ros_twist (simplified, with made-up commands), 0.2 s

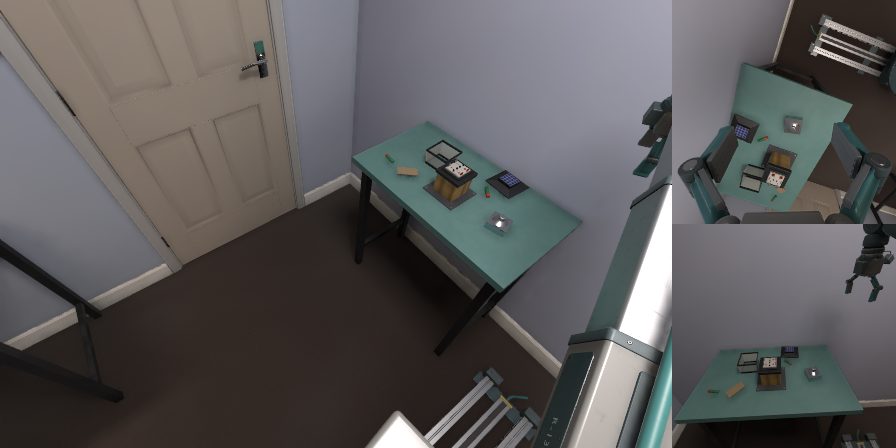R 888 152 365, 10 -6 -99, -97 -23 -9, 96. Base. Camera 6 225 834, 43 45 -78, 72 -69 0

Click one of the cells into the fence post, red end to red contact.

twist: {linear: {x: 0.000, y: 0.000, z: 0.000}, angular: {x: 0.00, y: 0.00, z: 0.00}}
gripper: {position: 0.096}
cmd_vel: {linear: {x: 0.209, y: -0.028}, angular: {z: 0.53}}
